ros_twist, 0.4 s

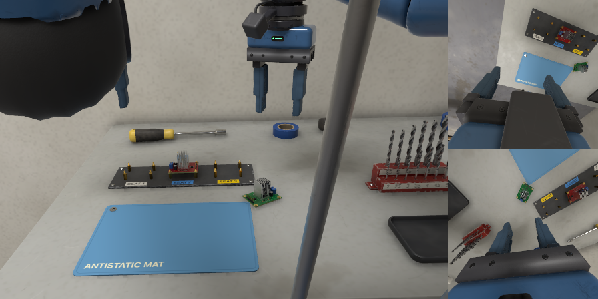R 492 3 974, 0 0 -100, 48 88 0, 50. L 472 296 1007, 0 0 -100, 0 -100 0, 94. Camera -41 159 1150, 90 -11 -42, -13 -99 -2

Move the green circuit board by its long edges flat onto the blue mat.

right_twist: {linear: {x: -0.066, y: 0.069, z: -0.157}, angular: {x: 0.00, y: -0.01, z: -1.24}}
right_gripper: {position: 0.050}
left_twist: {linear: {x: 0.000, y: 0.000, z: 0.000}, angular: {x: 0.00, y: 0.00, z: 0.00}}
left_gripper: {position: 0.094}
